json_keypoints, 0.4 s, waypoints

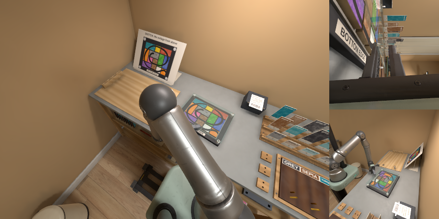R 358 193 60, 70 -71 -6, 8 -1 100, 14. Base. Camera -6 188 690, 49 30 -82, 53 -85 0
{"arm": {"points": [274.3, 278.6, 68.0, 356.8, 193.3, 43.6, 359.6, 193.1, 77.3]}, "base": [0.0, 0.0, 0.000]}

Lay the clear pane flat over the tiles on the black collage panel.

{"arm": {"points": [275.8, 279.8, 68.0, 357.8, 194.4, 38.8, 361.4, 194.2, 82.2]}}
